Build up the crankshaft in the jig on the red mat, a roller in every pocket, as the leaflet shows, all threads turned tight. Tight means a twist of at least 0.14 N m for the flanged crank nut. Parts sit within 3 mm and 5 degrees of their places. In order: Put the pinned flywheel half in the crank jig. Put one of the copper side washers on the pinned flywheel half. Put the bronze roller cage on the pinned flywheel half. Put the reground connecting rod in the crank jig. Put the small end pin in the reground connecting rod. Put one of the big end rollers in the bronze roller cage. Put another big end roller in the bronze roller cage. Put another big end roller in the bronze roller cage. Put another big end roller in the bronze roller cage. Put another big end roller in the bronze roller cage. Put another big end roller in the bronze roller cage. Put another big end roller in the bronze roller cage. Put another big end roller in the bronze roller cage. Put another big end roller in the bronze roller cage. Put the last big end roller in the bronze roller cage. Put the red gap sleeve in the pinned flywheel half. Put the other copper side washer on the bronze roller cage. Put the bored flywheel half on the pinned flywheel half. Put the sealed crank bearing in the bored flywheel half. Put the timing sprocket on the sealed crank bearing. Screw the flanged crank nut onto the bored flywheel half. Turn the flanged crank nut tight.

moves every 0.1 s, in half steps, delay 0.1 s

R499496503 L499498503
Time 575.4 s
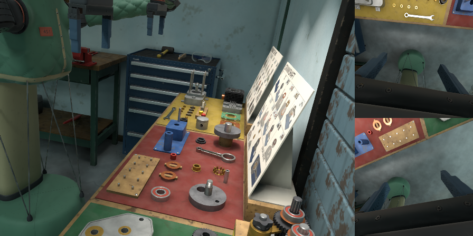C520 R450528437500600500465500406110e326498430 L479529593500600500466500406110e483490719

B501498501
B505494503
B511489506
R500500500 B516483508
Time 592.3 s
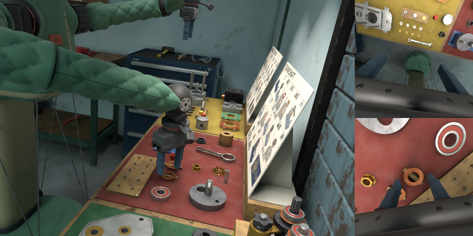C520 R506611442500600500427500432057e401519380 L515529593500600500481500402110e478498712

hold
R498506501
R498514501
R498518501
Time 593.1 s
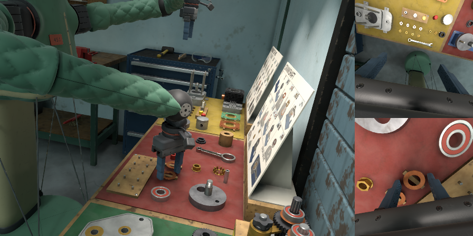C520 R506615442500600500427500432057e402520380 L515529593500600500481500402110e478498712

R498496501500500500500
hold
R497494503
R498478516500500500493
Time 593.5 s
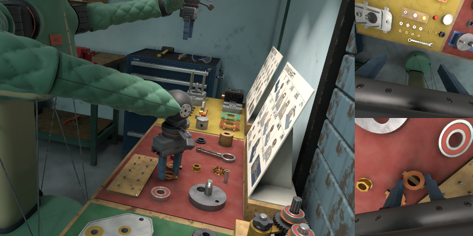C520 R506615442500600500427500432045e402520380 L515529593500600500481500402110e478498712

R500460532500500500504e526484511
R505446565e542478517
R505442595e561478527
R503444613e569478532
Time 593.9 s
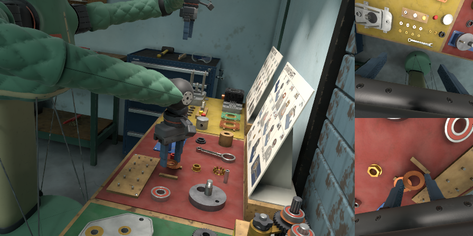C520 R507606454500600500427500432045e408516383 L515529593500600500481500402110e478498712

R506446621e579478539
R506450621e580482541
R505450621e582478546
R505450623e584474552
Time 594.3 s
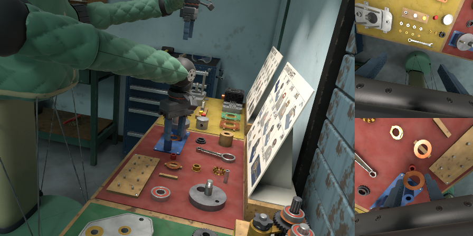C520 R508596479500600500427500432045e422510390 L515529593500600500481500402110e478497712

R504452620
R504456615
R503468601
R504484583e562490550
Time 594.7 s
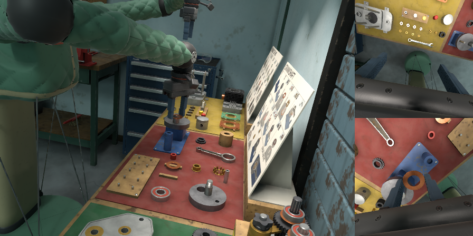C520 R509588503500600500427499432045e437506402 L515530594500600500481500402110e478497712

R503496566e553498545
R500508543
R498516522
R496512506
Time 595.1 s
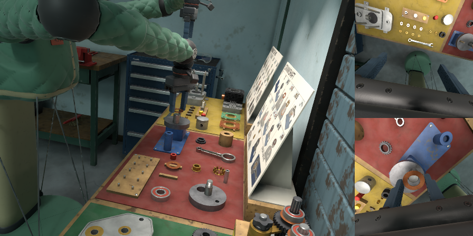C520 R509589513500600500427500432045e444506408 L515530594500600500481500402110e478498712

hold
R497498499
hold
hold
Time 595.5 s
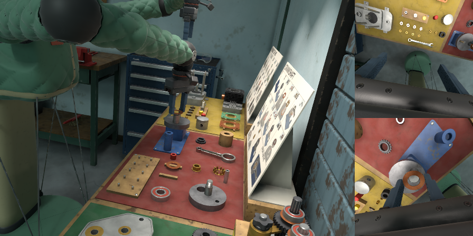C520 R509590513500600500427500432045e445506408 L515529594500600500481500402110e478498712

hold
R498498494
hold
R496498495
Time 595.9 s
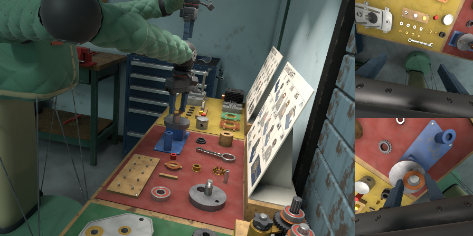C520 R509590513500600500427500432045e445506408 L515530594500600500481500402110e478498712

hold
R497498499
hold
R497500499
R497504499
R497506499
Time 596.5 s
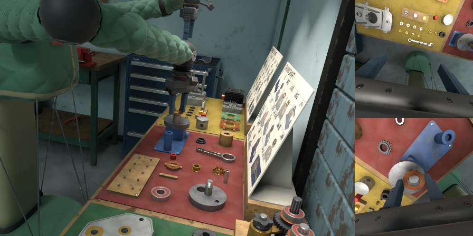C520 R509590513500600500427500432045e444506408 L515530594500600500481500402110e478498712

R498504501
R498504501
R499502498
R498500496
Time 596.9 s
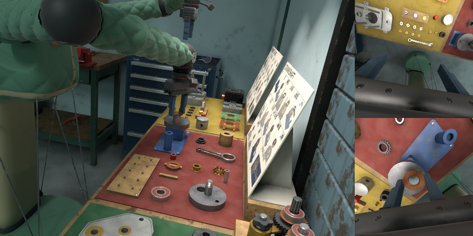C520 R509592513500600500427500432045e445507408 L515530594500600500481500402110e478498712

R495498498
hold
R497498497
R498498496
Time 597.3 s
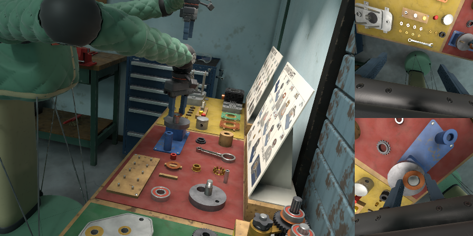C520 R509592513500600500427500432045e445508408 L515530594500600500481500402110e478498712

R497500499
hold
hold
R499500498
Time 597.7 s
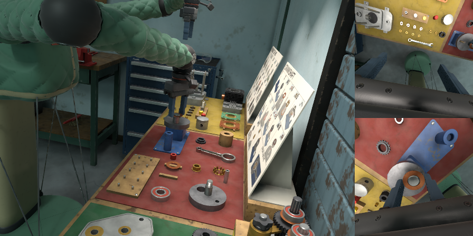C520 R509593513500600500427500432045e445508408 L515530594500600500481500402110e478498712

R497504499
R497506499
R497508499
R497508499
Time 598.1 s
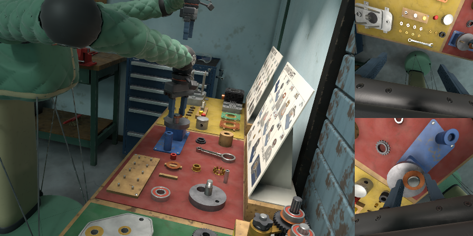C520 R509594513500600500427500432045e445508408 L515530594500600500481500402110e478498712

R497510499
R497510499
R497510499
R497508499
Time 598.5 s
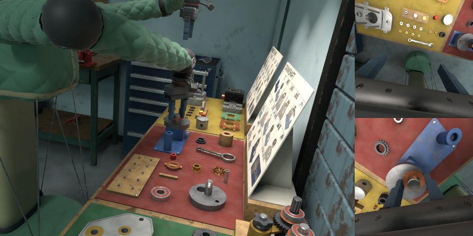C520 R509596513500600500427500432045e445510408 L515530594500600500481500402110e478498712

R497508499
R497508499
R497508497
R497506497
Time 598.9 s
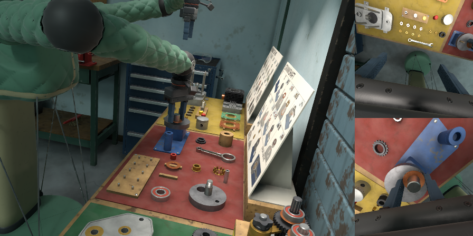C520 R509599513500600500427500432045e446511408 L515530594500600500481500402110e478498712

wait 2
R497498499
hold
R497498499500500500511
hold
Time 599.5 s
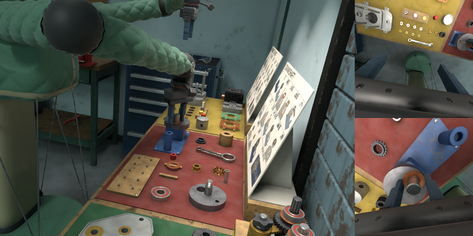C520 R509600512500600500427500432045e446512408 L515530594500600500481500402110e478498712

hold
hold
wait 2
R500488496e503492503
R502470490
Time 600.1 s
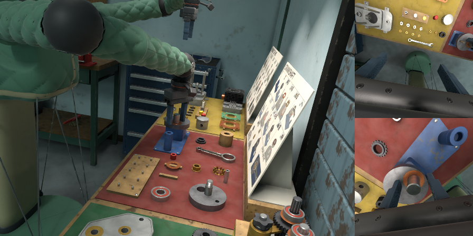C520 R509600512499600500427500432056e446512408 L515530594500600500481500402110e478498712

R515464472499496498496
R532474446499492498500
R548492417500486500500
R559508402500482500500
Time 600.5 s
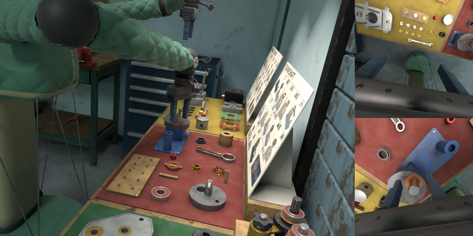C520 R514594505500600500429500429052e441509404 L515530594500600500481500402110e478497712

R563522396500480500500
R564526393500478500500e488524487
R563526396500478500500e495522493
R564524398499478498500e502522499
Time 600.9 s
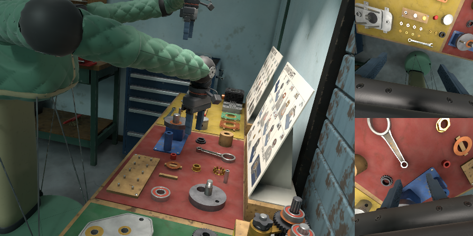C520 R528599484499600500441500419052e437513400 L515530593500600500481500402110e478497712

R556526405499480498500e505524502
R552528411499484498500
R544524428499486498500
R535522444499490498500
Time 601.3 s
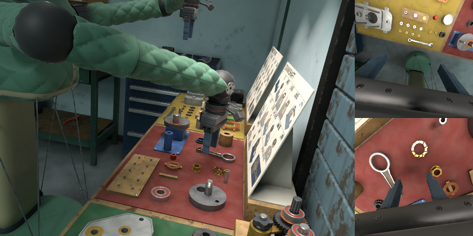C520 R540605465500600500452500412052e436517399 L515529593500600500481500402110e478498712

R524520460499492498500
R515520474
R507514486
hold
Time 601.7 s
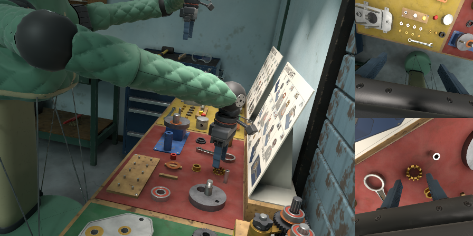C520 R546610457500600500456500410052e437520400 L515529593500600500481500402110e478498712

hold
hold
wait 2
R499496503
hold
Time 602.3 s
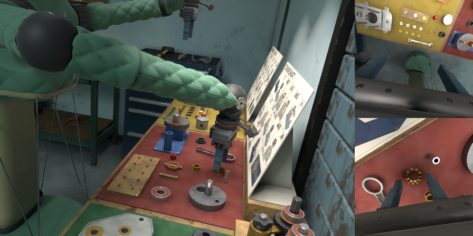C520 R546611457500600500456500410052e437520400 L515529593500600500481500402110e478498712

hold
hold
R497510499
R497522499499498503500
